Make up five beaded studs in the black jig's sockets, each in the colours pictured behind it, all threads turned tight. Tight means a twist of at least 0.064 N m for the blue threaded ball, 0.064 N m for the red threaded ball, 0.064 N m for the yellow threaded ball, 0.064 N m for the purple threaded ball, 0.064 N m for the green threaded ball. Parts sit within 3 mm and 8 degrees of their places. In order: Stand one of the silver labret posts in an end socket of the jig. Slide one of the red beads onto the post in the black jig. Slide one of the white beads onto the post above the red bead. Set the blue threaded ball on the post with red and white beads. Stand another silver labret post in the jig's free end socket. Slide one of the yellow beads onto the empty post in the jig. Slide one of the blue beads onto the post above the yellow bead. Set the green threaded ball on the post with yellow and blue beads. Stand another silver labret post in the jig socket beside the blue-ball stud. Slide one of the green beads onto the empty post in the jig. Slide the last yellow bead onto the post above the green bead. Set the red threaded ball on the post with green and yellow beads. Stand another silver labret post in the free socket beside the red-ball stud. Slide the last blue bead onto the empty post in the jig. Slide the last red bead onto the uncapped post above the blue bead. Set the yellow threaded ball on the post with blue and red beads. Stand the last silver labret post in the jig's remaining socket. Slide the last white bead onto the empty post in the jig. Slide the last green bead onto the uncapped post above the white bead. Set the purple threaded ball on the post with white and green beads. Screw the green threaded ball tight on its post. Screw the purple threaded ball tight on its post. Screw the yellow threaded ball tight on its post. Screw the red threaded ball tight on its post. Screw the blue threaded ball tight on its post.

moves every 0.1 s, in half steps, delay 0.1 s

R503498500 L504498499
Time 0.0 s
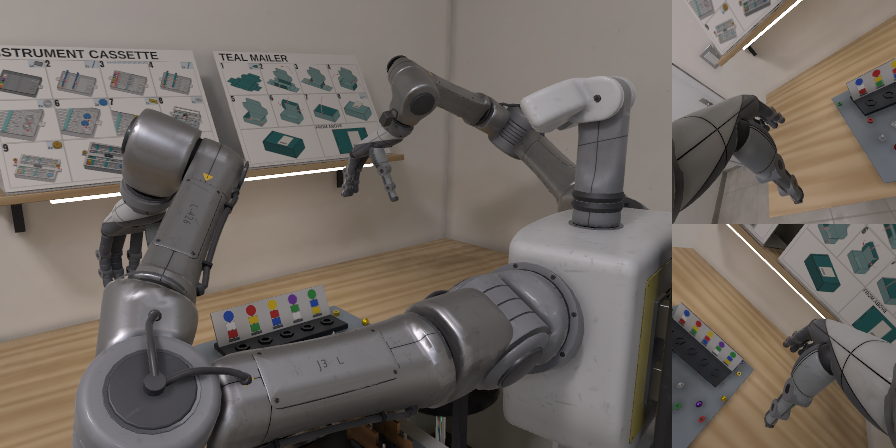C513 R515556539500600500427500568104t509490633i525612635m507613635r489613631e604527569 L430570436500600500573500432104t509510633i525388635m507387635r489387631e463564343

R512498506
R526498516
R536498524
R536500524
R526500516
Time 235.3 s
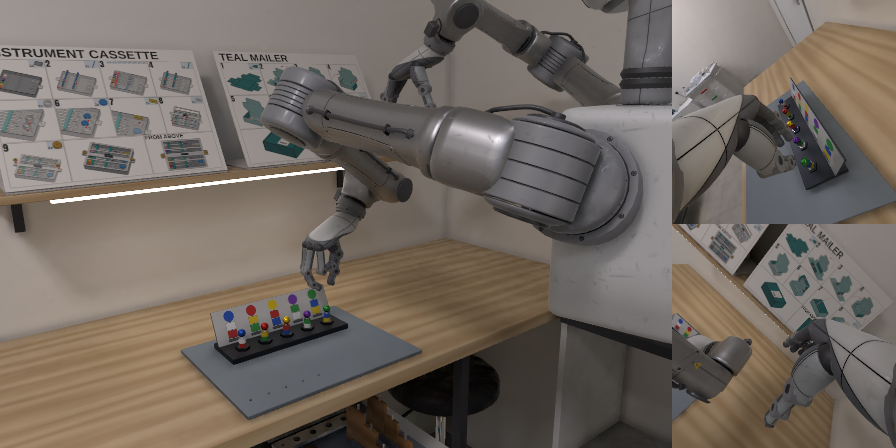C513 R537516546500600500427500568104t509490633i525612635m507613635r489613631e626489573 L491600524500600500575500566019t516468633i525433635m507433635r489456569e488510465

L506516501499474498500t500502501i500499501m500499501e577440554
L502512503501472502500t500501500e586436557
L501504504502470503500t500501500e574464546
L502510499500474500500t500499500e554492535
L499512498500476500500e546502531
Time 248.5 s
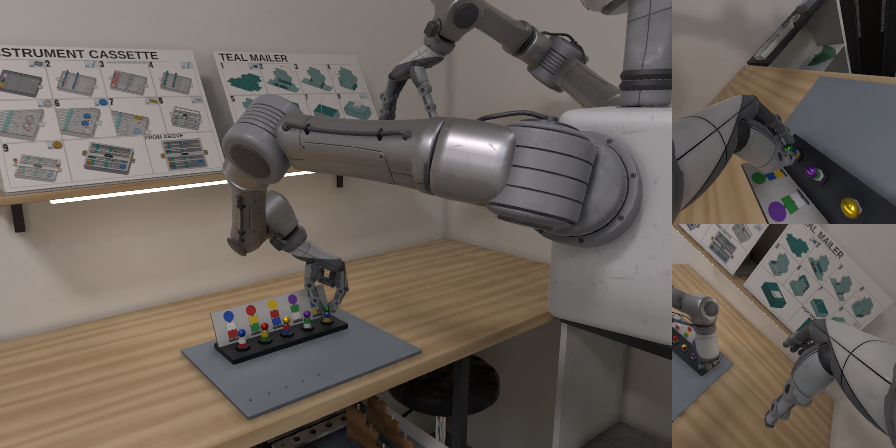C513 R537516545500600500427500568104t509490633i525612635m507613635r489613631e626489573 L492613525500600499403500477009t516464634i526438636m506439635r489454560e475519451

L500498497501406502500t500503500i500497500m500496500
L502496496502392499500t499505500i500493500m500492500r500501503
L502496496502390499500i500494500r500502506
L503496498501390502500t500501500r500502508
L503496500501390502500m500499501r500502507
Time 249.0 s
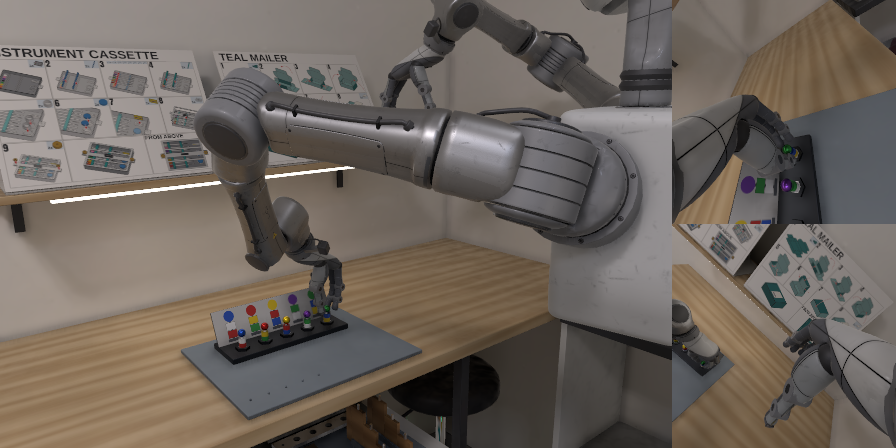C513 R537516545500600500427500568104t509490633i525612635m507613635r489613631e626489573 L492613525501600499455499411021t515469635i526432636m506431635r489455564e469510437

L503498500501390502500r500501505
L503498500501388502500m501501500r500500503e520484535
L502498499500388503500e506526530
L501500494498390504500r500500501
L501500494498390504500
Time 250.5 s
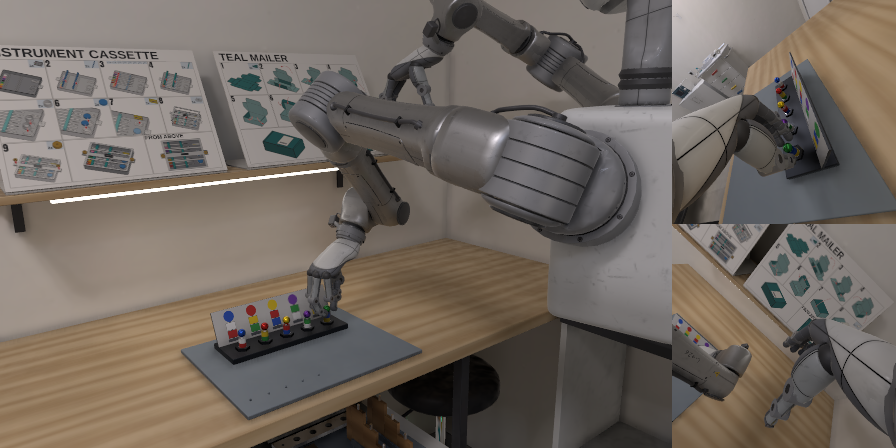C513 R536516546500600500427500568104t509490633i525612635m507613635r489613631e626489573 L492614525501600499564500577020t516468634i526431636m507432635r489457571e498510475

L499494498500454500500e571494543
L497496500500462500500e553508531
L497498500500478500500
hold
L502498496
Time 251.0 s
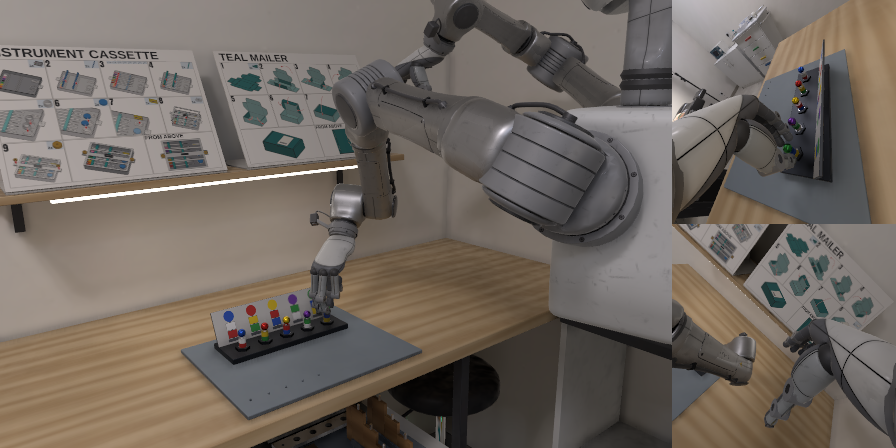C513 R537516546500600500427500568104t509490633i525612635m507613635r489613631e626489573 L491613526500600500536500593020t516468634i526431636m507432635r489457571e514505484

hold
L502496496500502500500t501497500i500504500m500503500
L500496497500504500500t501495500i500507500m500505500
L500498497500506500500t501495500
L499498496500506500500t501495500i500505499m500505500
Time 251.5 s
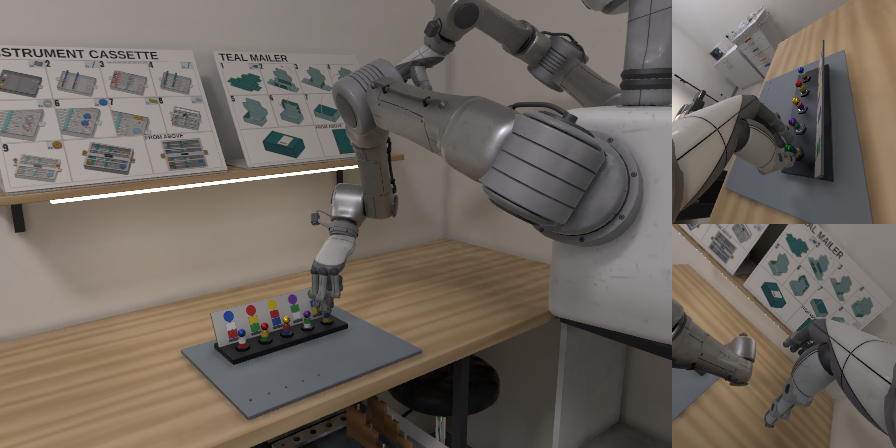C513 R537516546500600500427500568104t509490633i525612635m507613635r489613631e626489573 L492613526500600499539500592011t516463634i526437636m507436635r489457571e515505484

L499498496t500497499m499501499
L500498497500504500500t501494498i499504499m499503499r500500498e493508497
L500500497500506500500t501490497i499505499m499504498r500500497e490510497
Lt500492498m500503499r500500497
L499498496501520502500t500494498r500500497e488500494
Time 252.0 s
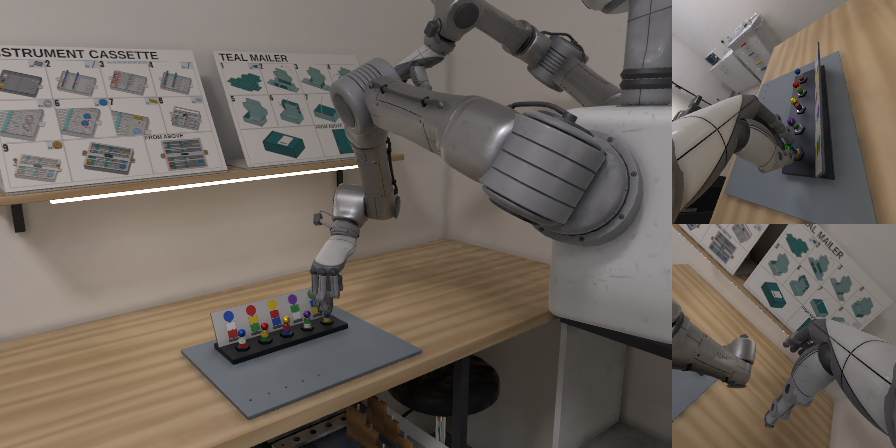C513 R537516546500600500427500568104t509490633i525612635m507613635r489613631e626489573 L492613525500600499542501591007t517461634i526438636m506438635r489457569e514505483

L501500494500562500500t500494498r500500497e460490474
L502500496502596499500t500494498r500500497e439482458
L500498497502610499500t500493498m500503499r500500497
L502500496502614499500t500492498i499505498r500499497e452472456
L504500495502614499500t500491498m500504499r500499497e416500432
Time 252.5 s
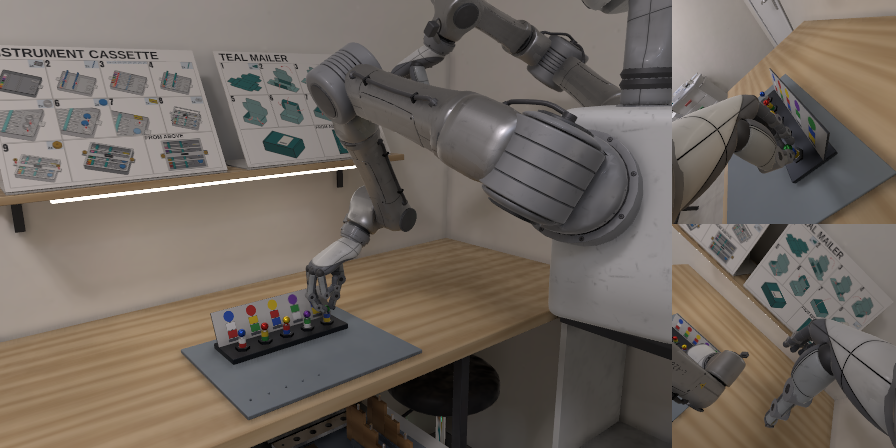C513 R537516545500600500427500568104t509490633i525612635m507613635r489613631e626489573 L491613525500600499591501542006t517461634i526439636m507438635r489457564e505500477

L504502495500614497500t500491497e379540404
L499500496502614499500t500492497m500504498r500499498e386544397
L499500496503614498500t500492497
L502500496503614498500t500492497r500499499e438502414
L502498496502614499500t500491498m500503499r500498499e450498422
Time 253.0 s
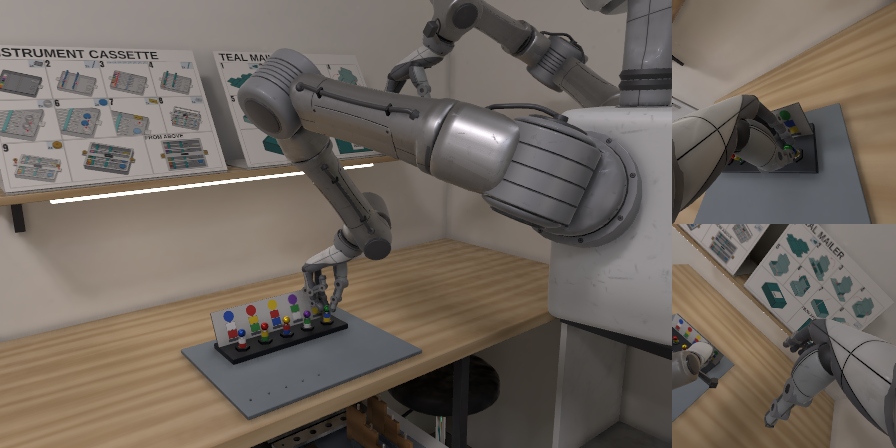C513 R536516545500600500427500568104t509490633i525612635m507613635r489613631e626489573 L492613525500600499582500443006t517461634i526440635m507439635r489455561e481503455

L501498494502614499500t499491498e456502423
L498500494500614497500t499492498
L497500492500614497500t499492497
L497500495500614497500t499492497
L497500495500614497500t499492497m500504498
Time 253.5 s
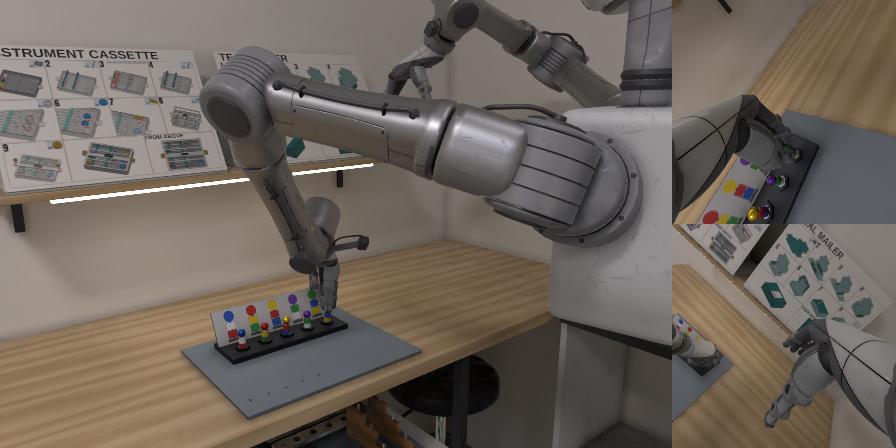C513 R537516545500600500427500568104t509490633i525612635m507613635r489613631e626489573 L492613525499600499492499400005t517460634i526440635m507438635r489453560e471504438

L498500497500614497500t499492497
L499500498500614497500t499492497e508552543
L499500498500596497500t499492498
L498500497499552498500t499492498
L500498497499516498500t499492498
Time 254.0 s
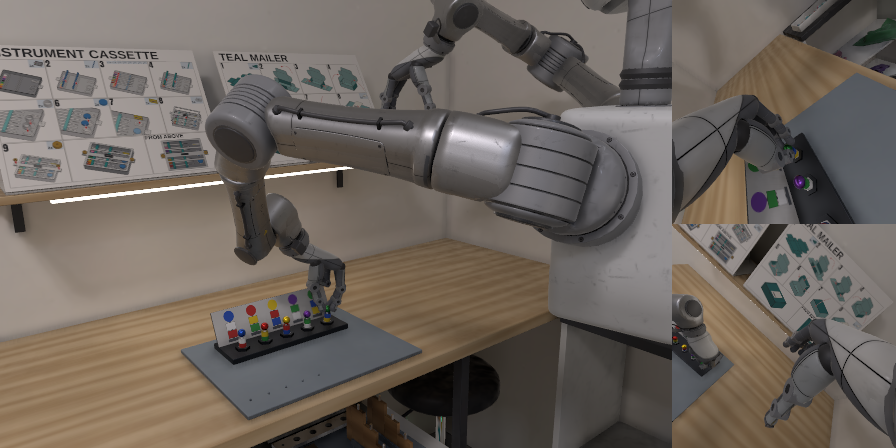C513 R536516546500600500427500568104t509490633i525612635m507613635r489613631e626489573 L492613525500600500415500447005t517461634i526440635m507439635r489453560e471512443

Lt499492498m500503499
Lt499492497
Lt499492497
Lt498492497
L500500500t498492498
L501502502t498492498
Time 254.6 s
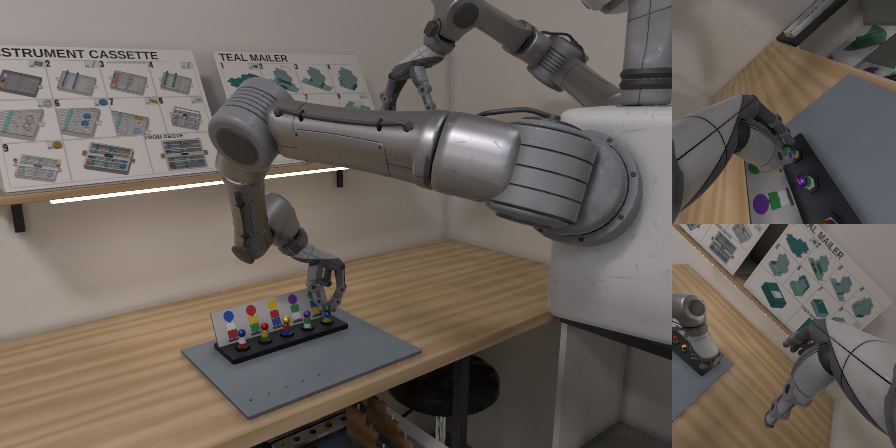C513 R537516545500600500427500568104t509490633i525612635m507613635r489613631e626489573 L492613525500600500414500449005t517461634i526440635m507438635r489453560e472513444

Lt498492498
Lt498491497
L500500497t498491497
Lt498493498i499503499
L500500497500498500500t499497499i500501499m500501499
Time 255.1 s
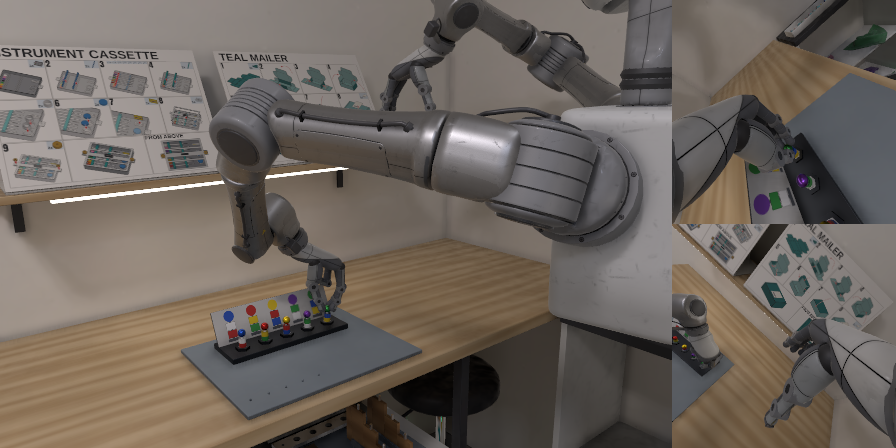C513 R537516545500600500427500568104t509490633i525612635m507613635r489613631e626489573 L492613525500600500414500449005t517461634i526440635m507438635r489453560e472514445

L502500499500494500500t500501500i500499500m500499500
L502500499500482500500
L500500497500468500500t500501500i500499500m500499500
L502500496501440502500t500501500i500499500m500499500
L503498498501410502500t500502500i500497500m500497500
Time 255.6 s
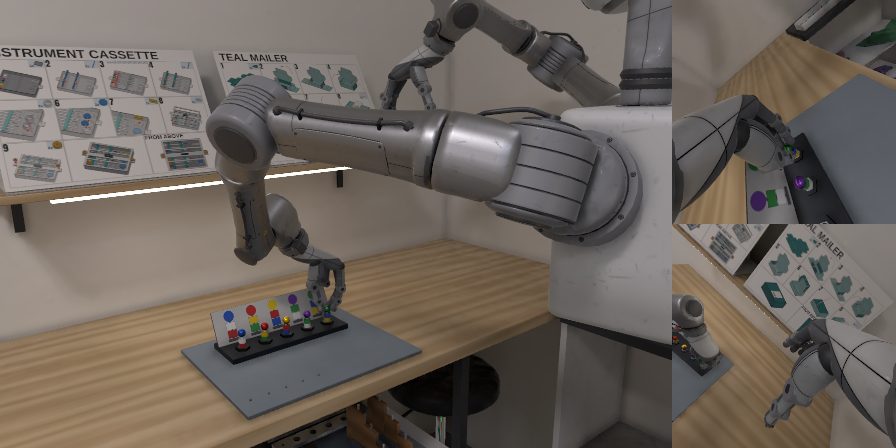C513 R537516545500600500427500568104t509490633i525612635m507613635r489613631e626489573 L492613525500600499421500439008t516463634i526439635m507437635r489453560e471512442

L503498498500396500500t499505500i500493500m500494500r500501502
L502498496500392500500i499493500m500495500r500502506
L502496499501390502500t500502500m500497500r500503507
L502498499501390502500i500499500r500502507
L502500499500390503500r500501505e518506543
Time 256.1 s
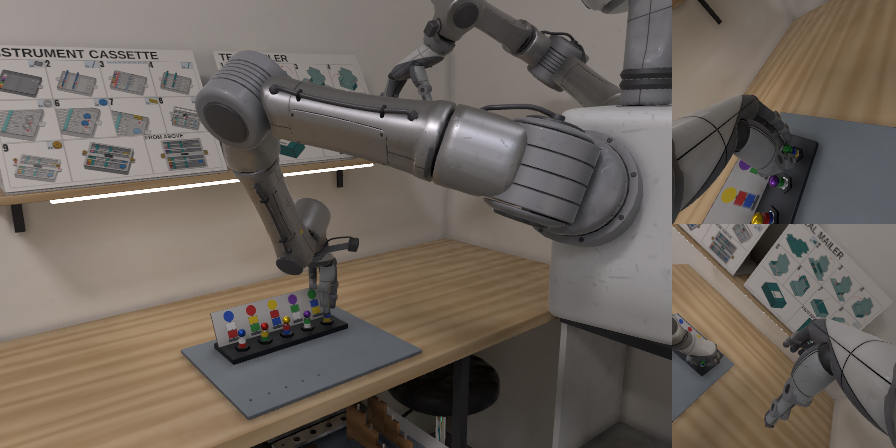C513 R537516545500600500427500568104t509490633i525612635m507613635r489613631e626489573 L492613525501600500500500400020t516468634i525432635m507431635r489455565e471504437

L502500499500388503500
L502500496500390503500r500500502e541506576
L503500498500390503500
L504498499497390502500e559504588
L504498499497390502500
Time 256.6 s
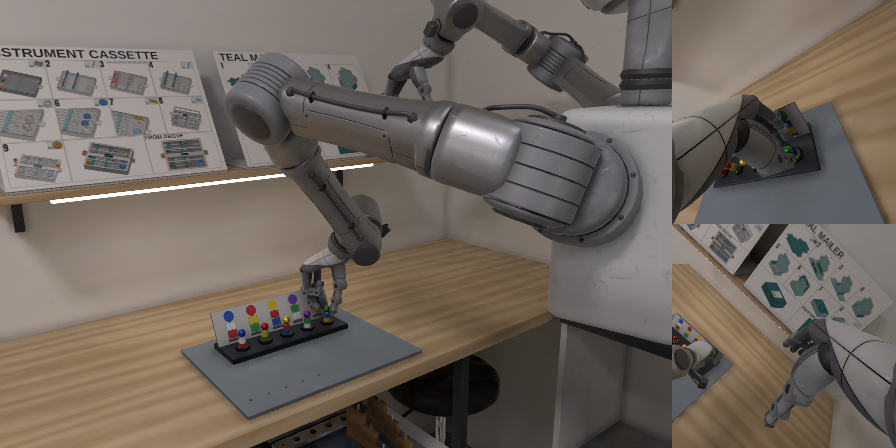C513 R537516545500600500427500568104t509490633i525612635m507613635r489613631e626489573 L491613525501600501585499447019t516467634i526432635m507431635r489456571e478505452

L502498499497390502500
L502500499498390501500e550532565
L502498499498390501500
L503498498497392502500e552530557
L505500497496404501500e588484570
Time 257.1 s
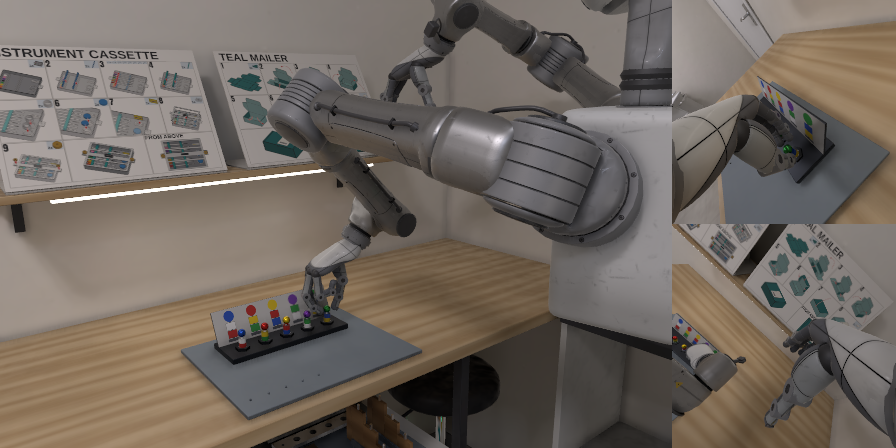C513 R537516546500600500427500568104t509490633i525612635m507613635r489613631e626489573 L491613525500600501590499544019t516467634i526432635m507431635r489456571e491511468

L503498498498420501500e618456578
L500492503501430502500e613472567
L501492504501448502500e577500544
L500494503502474499500e535510522
L499498498
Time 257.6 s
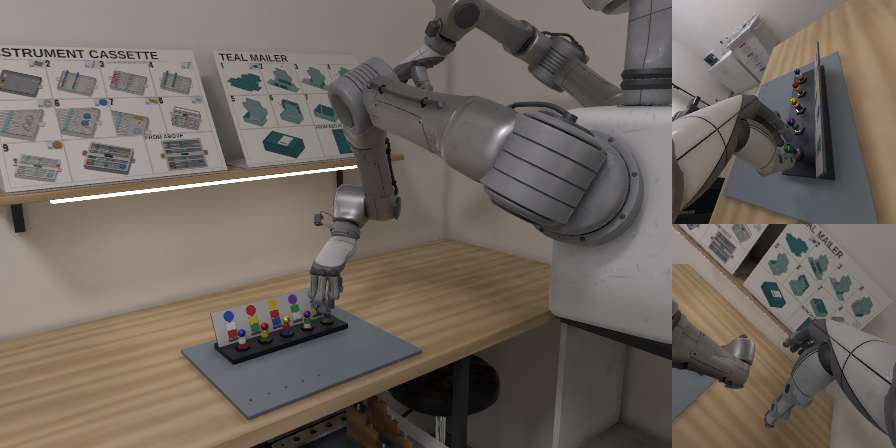C513 R537516546500600500427500568104t509490633i525612635m507613635r489613631e626489573 L492613525500600500540500592019t516467634i526432635m507431635r489456571e514505483

L500498497500500500500
L500498497
hold
hold
hold
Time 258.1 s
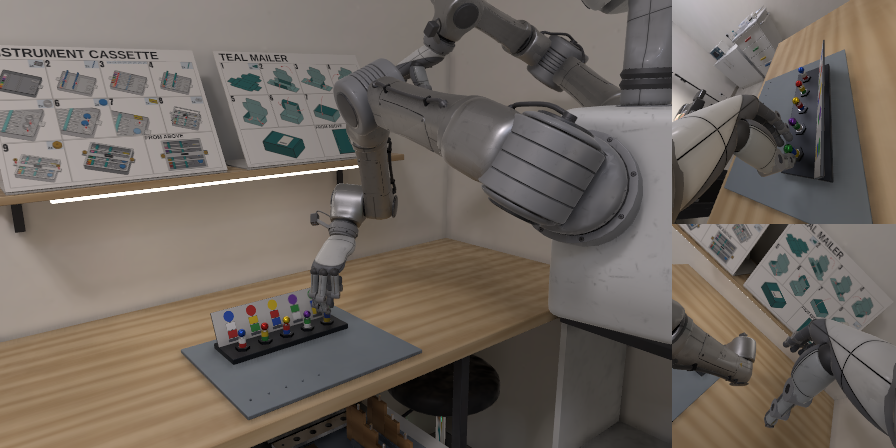C513 R537516546500600500427500568104t509490633i525612635m507613635r489613631e626489573 L492613525500600500537500593019t516467634i526432635m507431635r489456571e515505484

L499498496
hold
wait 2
L500498497t500499500m500501500
L500498497500502500500t501496500i500503500m500504500
L499500496500504500500
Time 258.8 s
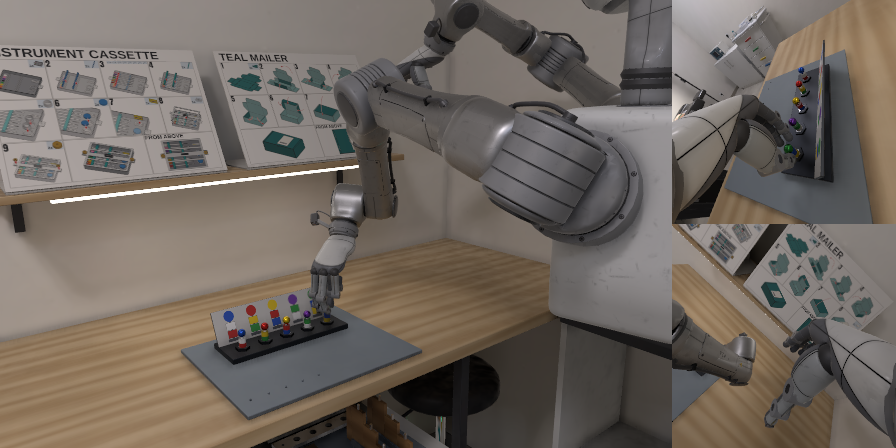C513 R537516546500600500427500568104t509490633i525612635m507613635r489613631e626489573 L492613525500600500537500593019t516467634i526432635m507431635r489456571e515505484

L499500496500506500500t501496500i500504500m500504500
Lt501496500i500504500m500504500
L500498497501504502500m500504500e489508495
L500498497501506502500t500499500i499499500m500500499e484510494
L500500497502512499500t500495498i499500499m500501499r500500499
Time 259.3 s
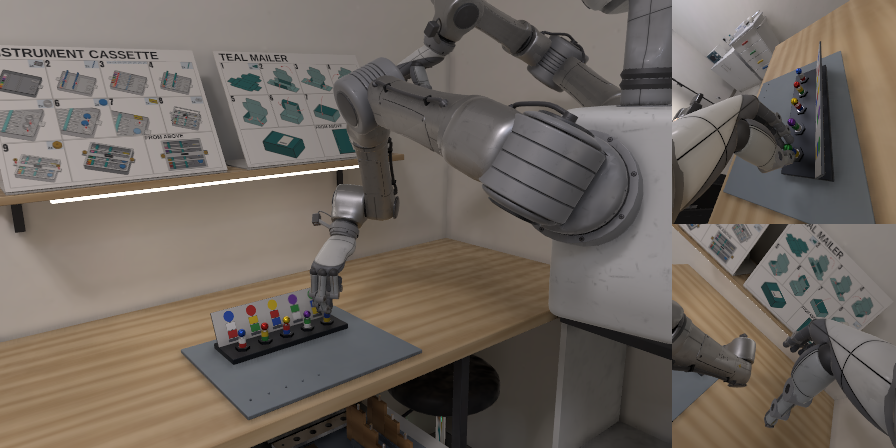C513 R537516546500600500427500568104t509490633i525612635m507613635r489613631e626489573 L491613525500600500541501591009t516462634i526437635m507437635r489456571e514505484

L499500496499548498500t501491497i499502499m500503498r500500497e474494484
L499498496500588500500t501492497e443488464
L502498496502610499500t500493498i499504499r500500497e439476455
L503498498502614499500t500494498m500504499r500500497e449470455
L503498498502614499500t500494498r500500497e426494440
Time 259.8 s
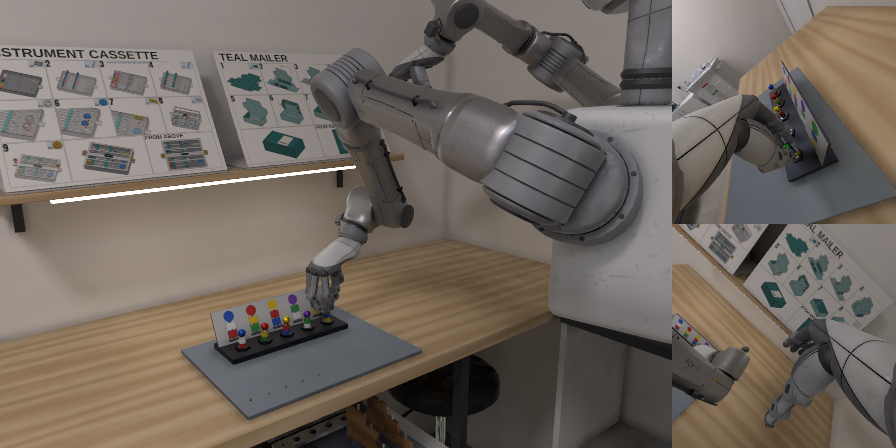C513 R537516546500600500427500568104t509490633i525612635m507613635r489613631e626489573 L491613525500600499583501556007t517460633i525436635m507436635r489456568e505501477

L505500497502614499500t500493498r500500497e389530412
L502500496503614498500t500493498r500499497e379548394
L499500496503614498500t500493498r500499497
L501498494503614498500t500493498r500499497
L503498493502614499500t500493498e434522402
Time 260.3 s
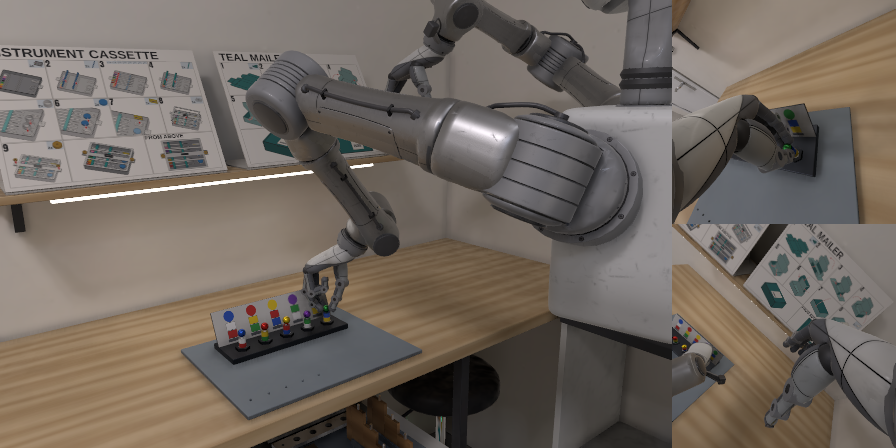C513 R536516545500600500427500568104t509490633i525612635m507613635r489613631e626489573 L492613525500600499590500457007t517460634i525437635m507437635r489455563e482504456

L501498494502614499500t500493498r500499498
L498500494502614499500t500493498
L497500495500614497500t500493498r500498499
L498498497500614497500t499493498
L499498498502614496500t499493498
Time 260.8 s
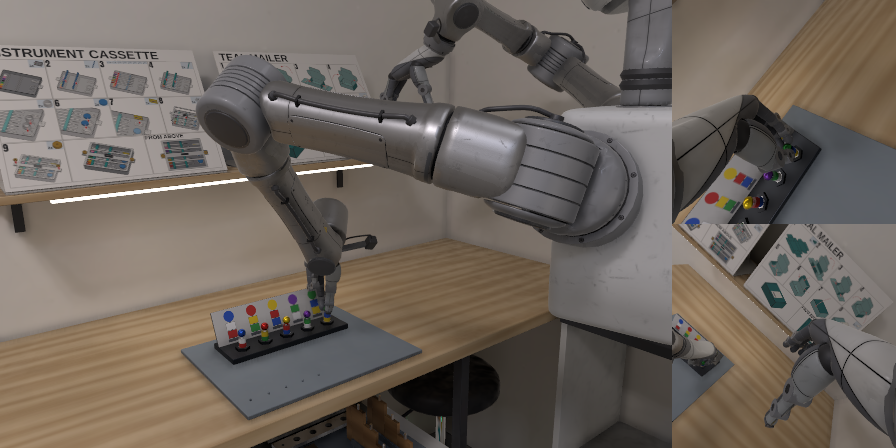C513 R537516545500600500427500568104t509490633i525612635m507613635r489613631e626489573 L492613525499600499509499400008t517461634i525437635m507437635r489454560e470506436

L499498498500612497500t499493498e507520527
L498498497499612498500t499493498i500503499
L497500495499614498500t499492498i500504499m499505498
L499498498500614497500t499493498e523568564
L499498498499606498500t499492497e529576570
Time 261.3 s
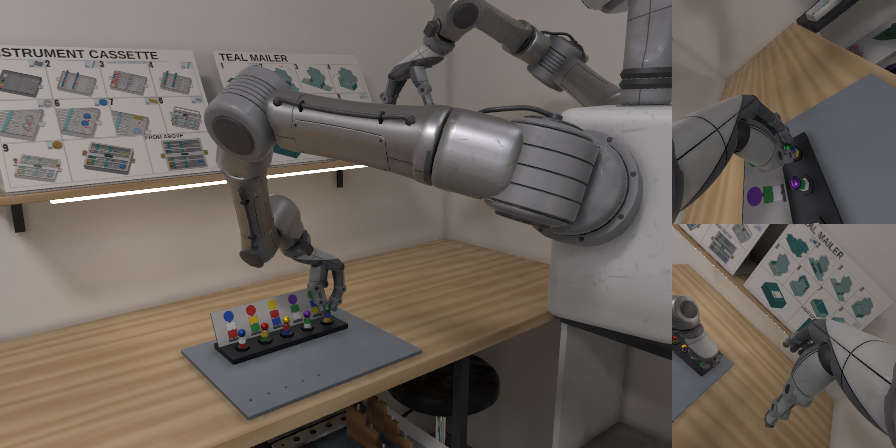C513 R537516545500600500427500568104t509490633i525612635m507613635r489613631e626489573 L491613525499600500419500442007t517460634i525437635m507437635r489453560e472511444

L498498497497566500500t499492497
L502498499497526500500t499492497
Lt499492498
Lt499492498
Lt499492498
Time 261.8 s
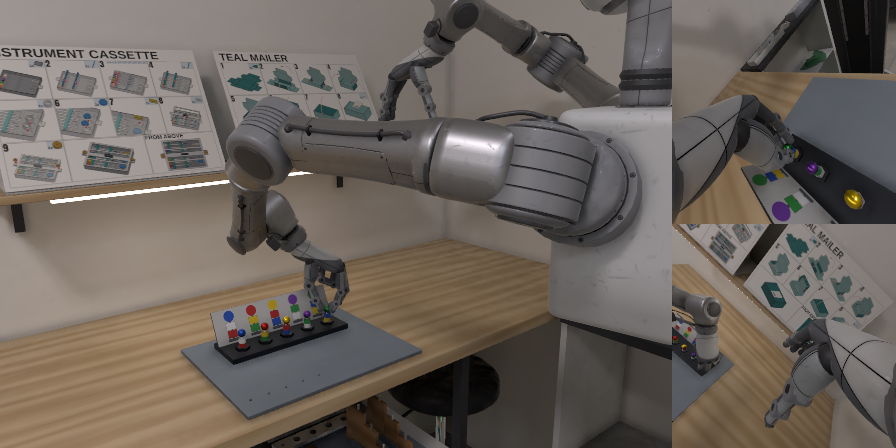C513 R537516545500600500427500568104t509490633i525612635m507613635r489613631e626489573 L491613525500600500401500489007t517460634i526438635m506438635r489453560e476520453

L500498497500498500500t499494499i500502500m500503499
L500498497501494502500t500499500i500501500m500501500
L500498497501490502500t500501500i500499500m500499500
L500498497500478500500
L502498499500462500500t500501500i500498500m500499500
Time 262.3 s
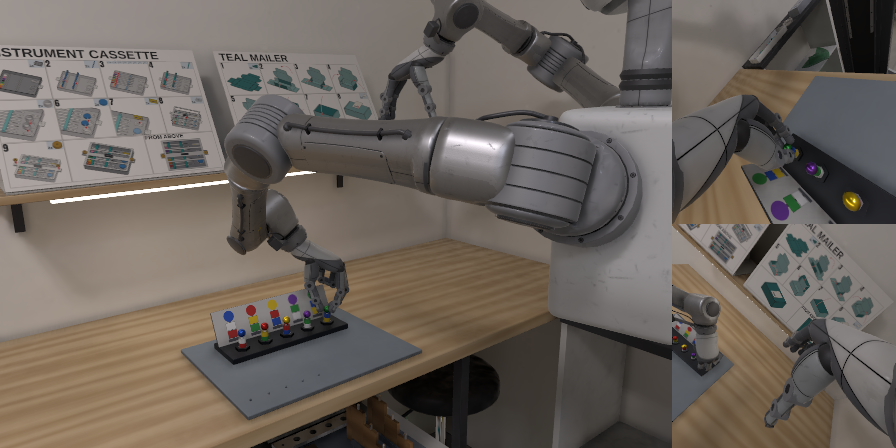C513 R537516545500600500427500568104t509490633i525612635m507613635r489613631e626489573 L491613525500600500401500485008t517462635i526438635m506437635r489453560e476519452

L503498498500432500500m500499500
L502498496500404500500t500503499i500496500m500496500
L502498496503392500500t500503499i500497500m500497500
L502496496503390500500r500501501
L503496498503390500500t500502500m500499500r500502505
